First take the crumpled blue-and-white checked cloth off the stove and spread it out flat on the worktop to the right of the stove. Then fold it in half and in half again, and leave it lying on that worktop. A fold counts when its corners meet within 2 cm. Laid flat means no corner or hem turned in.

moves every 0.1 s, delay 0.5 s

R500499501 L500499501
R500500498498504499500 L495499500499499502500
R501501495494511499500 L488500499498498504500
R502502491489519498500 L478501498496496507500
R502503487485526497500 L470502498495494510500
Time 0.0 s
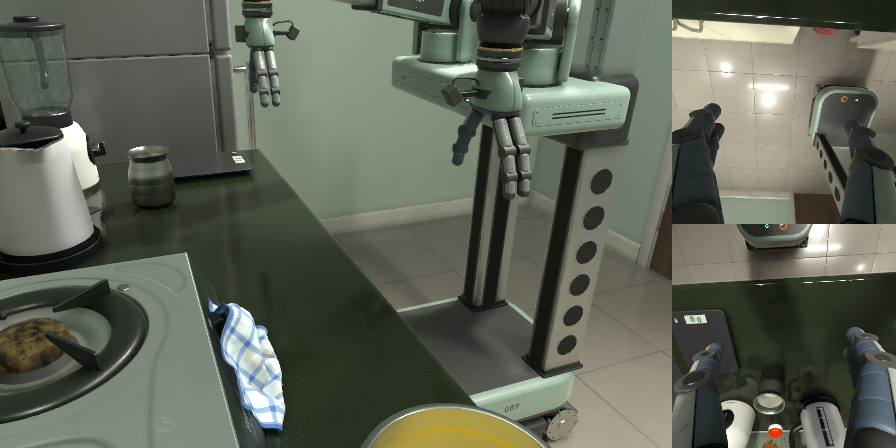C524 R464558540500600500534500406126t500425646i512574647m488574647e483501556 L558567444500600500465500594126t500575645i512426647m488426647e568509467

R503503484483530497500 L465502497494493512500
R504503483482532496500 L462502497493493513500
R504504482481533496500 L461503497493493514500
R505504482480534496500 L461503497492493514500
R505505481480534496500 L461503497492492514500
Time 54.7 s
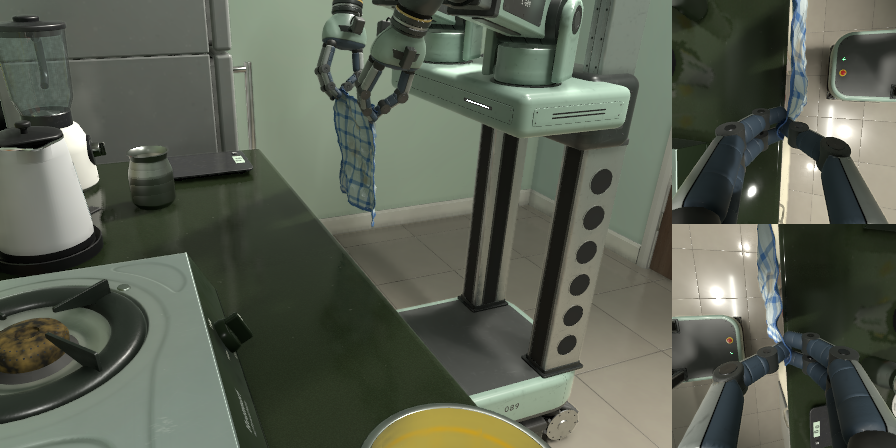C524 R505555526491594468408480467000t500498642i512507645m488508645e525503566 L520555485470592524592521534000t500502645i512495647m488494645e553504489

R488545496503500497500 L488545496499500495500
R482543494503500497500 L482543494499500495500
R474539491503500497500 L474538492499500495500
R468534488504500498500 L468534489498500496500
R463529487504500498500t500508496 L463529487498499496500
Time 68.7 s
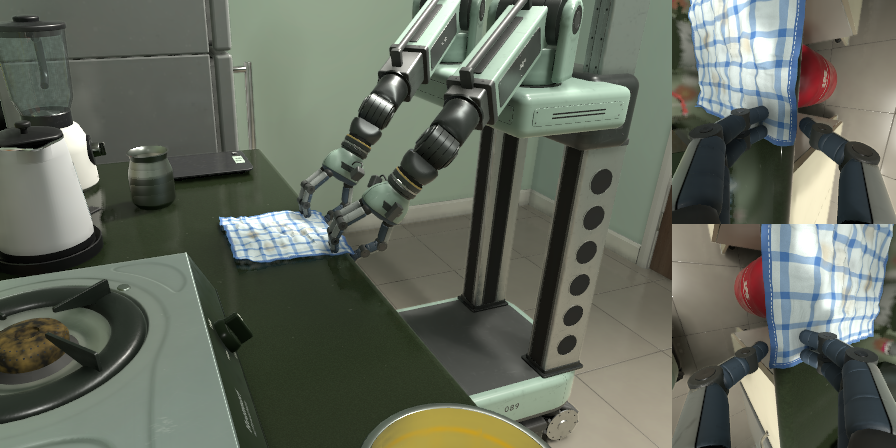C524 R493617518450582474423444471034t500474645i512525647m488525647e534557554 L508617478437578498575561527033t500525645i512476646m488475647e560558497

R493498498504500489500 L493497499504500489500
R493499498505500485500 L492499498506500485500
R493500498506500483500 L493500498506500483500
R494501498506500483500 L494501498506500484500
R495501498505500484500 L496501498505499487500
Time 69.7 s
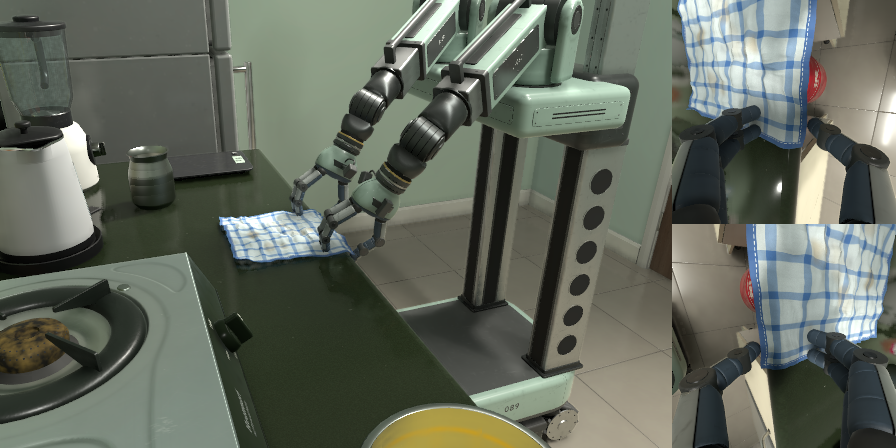C524 R491616517458588478417453470050t500466645i512533647m488533647e527554551 L505616477448586502582549530050t500534645i512467646m488467647e551554494

hold
R501500501499500501500t500505500i500495500m500495500 L501500501499500502500t500495500i500505500m500505500
R502500501499500502500 L503500501499500504500
R503501502499500503500i500495500 L504500502498500505500
R504501502499500504500t500505500i500495500m500495500 L505501502498500506500t500495500i500505500m500505500
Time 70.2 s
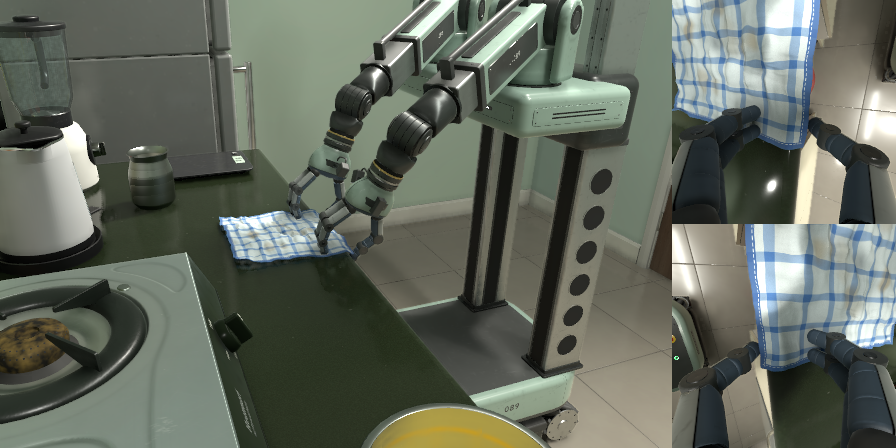C524 R490617517465591480414460468050t500466645i512533647m488534647e524553550 L505616477453588503585543531050t500534645i512467646m488466647e549553493

R504501502498500505500m500495500 L505501503497500507500m500505500
R505501502498500506500m500495500 L505501502497500508500t500496500m500505500
R505501502498500506500m500495500 L504500502497500508500m500506500
R504501502498500506500t500503499i500497499m500497499 L503500501498500506500t500497499i500502499m500503499
Rt500509498i500493498m500493498 Lt500491497i500507498m500507498
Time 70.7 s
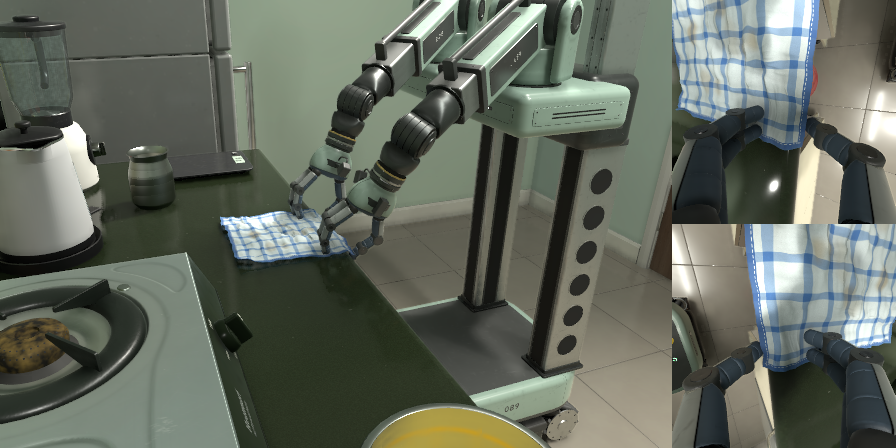C524 R491617517463590479415458469043t500470645i512528647m488532647e526554551 L506616477450587502583547530042t500530645i512472646m488469647e552554494

Rt500514496i500489497m500489497 Lt500486496i500511497m500511497
Rt500514496i500489497m500489497 Lm500509498
Rt500507498i500492499m500492499 Lt500495499i500505500m500506499
R500501500t500501500i500497500m500497500 Lt500501501i500499501m500503500
Rt500499501i500499501m500499501 Li500499501
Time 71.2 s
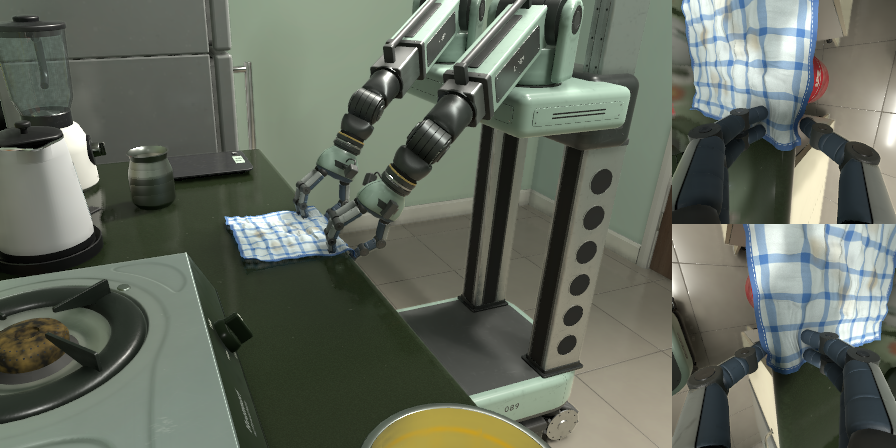C524 R493617518456587477419450470035t500475645i512525646m488528647e531555553 L508617478442581499578556529033t500525645i512476646m488473647e558557496

Li500499501
Rt500498502i500500501m500500501 Lt500502501i500498501m500501500
R499502500500500500500t500498501 Lt500503502m500501501
R499503500499501503500t500496501i500502501m500501501 Li500498501m500500501
R500505501497501507500t500493501i500505501m500503501
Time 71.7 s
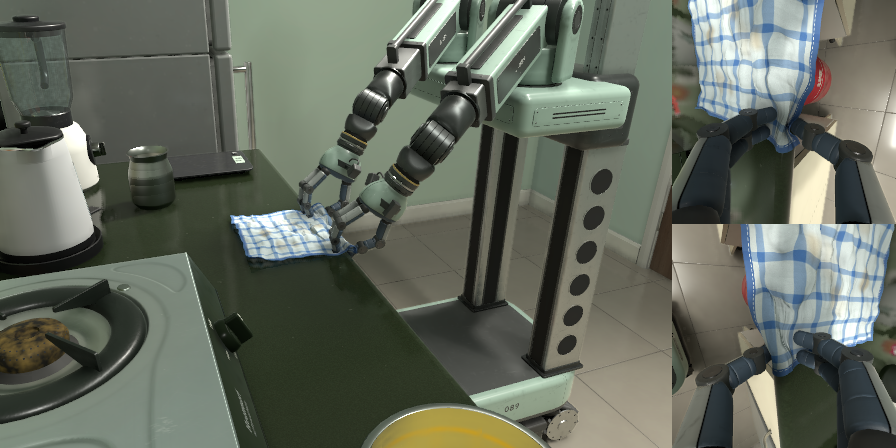C524 R493616518454586476419449470019t500484643i512518645m488521645e532555553 L508616478441581499577557528019t500516643i512484645m488478646e558557497

R501506501496501510500t500491501i500507501m500505501
R502506501496500511500t500492501i500507501
R502505501496500511500i500506500
R502504501496500510500i500503500m500501500
Ri500501500 Lt500501500
hold
Ri500499500
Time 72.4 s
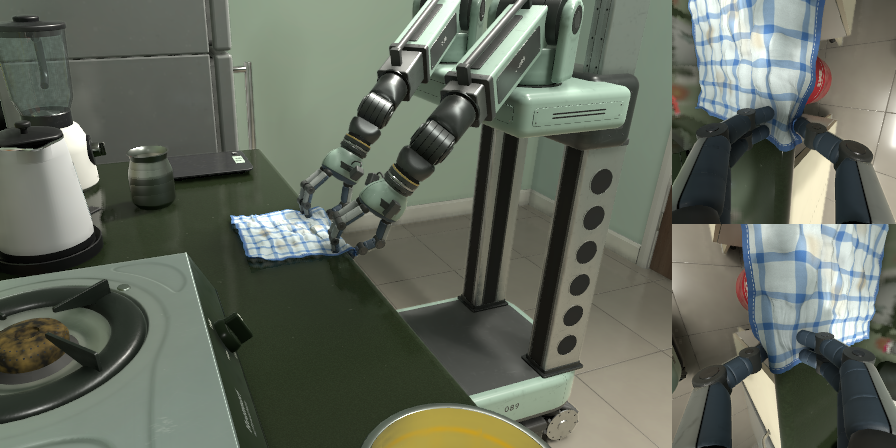C524 R493617518448581474423442473032t500476645i512524647m488526647e536559555 L508616478441581499577557528023t500519645i512482646m488477646e558557497

Rm500498500
hold
hold
Rm500497499
hold
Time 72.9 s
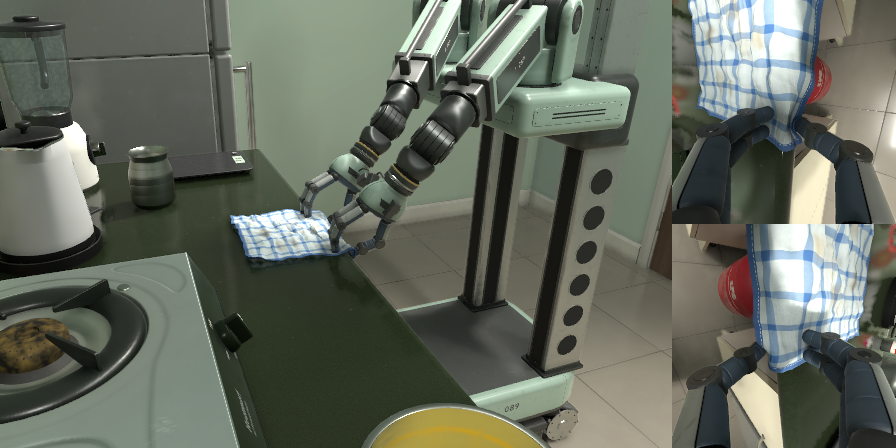C524 R494618518440574471430433475038t500473646i512527647m488528647e540562557 L508616478441581499577557528024t500520645i512482646m488477646e558557497

R500500499
Rm500497500
Rm500497500
R499500500
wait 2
R500502501499499502500t500492500i500508500m500506500
R501503501498499504500m500507500
Rm500509500
Rm500505500
Rm500502500
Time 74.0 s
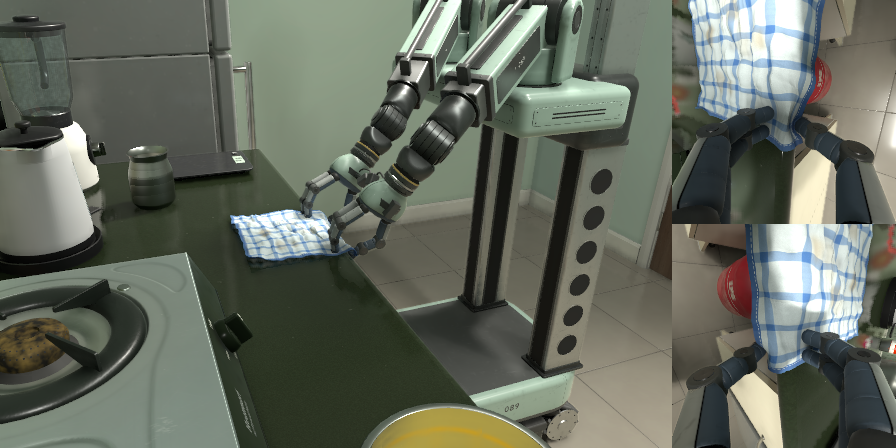C524 R494618518440574471430433475037t500472646i512527647m488527647e540562556 L508616478441581499577557528024t500520645i512482646m488477646e558557497

hold
hold
hold
hold
hold
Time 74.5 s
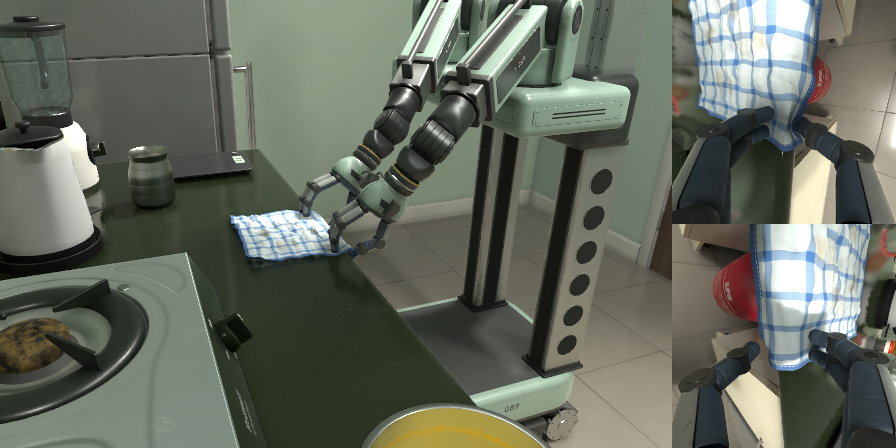C524 R494619518437572469433430476053t500465646i512534647m488535647e541564557 L508616478441581499577557528024t500520645i512482646m488477646e558557497

hold
R498500497499498498500t500492500i500508500m500507500
R495500494497496496500
R493500492496495495500
R492499491495494495500i500503500
R492499491496495497500
R492499492497496498500
R493498492498497497500
R494496493498498496500
R496493496500499494500
